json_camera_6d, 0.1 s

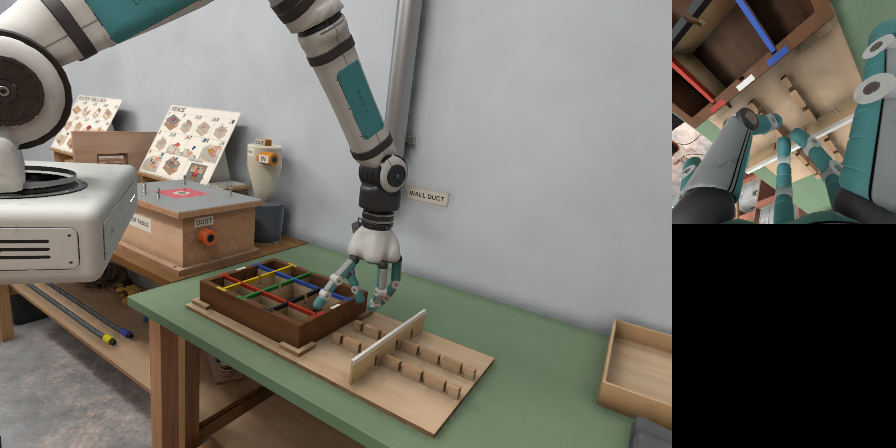R 63 148 867, -9 96 25, 80 22 -56, 19, tips 0 -17 146, 112 -36 129, 10 14 146, -10 14 147, -112 -37 129. Camera 456, 8 -96 -25
{"arm": {"position": [0.063, 0.148, 0.867], "rotation": [0.594, -0.153, 0.790, 0.799, 0.220, -0.559], "gripper": 0.019, "thumb": [0.000, -0.017, 0.146], "index": [0.112, -0.036, 0.129], "middle": [0.010, 0.014, 0.146], "ring": [-0.010, 0.014, 0.147], "little": [-0.112, -0.037, 0.129]}}

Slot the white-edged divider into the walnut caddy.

{"arm": {"position": [0.100, 0.160, 0.846], "rotation": [0.595, -0.154, 0.789, 0.800, 0.215, -0.561], "gripper": 0.018, "thumb": [0.000, -0.018, 0.146], "index": [0.113, -0.036, 0.129], "middle": [0.011, 0.014, 0.147], "ring": [-0.010, 0.014, 0.147], "little": [-0.112, -0.036, 0.129]}}
